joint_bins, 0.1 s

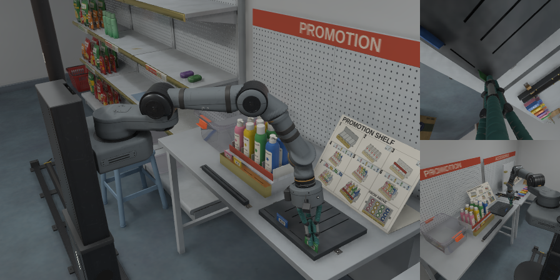R joints 40 1 79 70 -36 27 -111, 511 -465 30, 0 -26 -97, 100 0 0, 6. Torso joints 901. Base. Camera -268 -1207 944, 43 78 -45, 86 -51 -5

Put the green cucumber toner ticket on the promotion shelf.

128 128 120 136 128 128 128 0 128 128 128 128
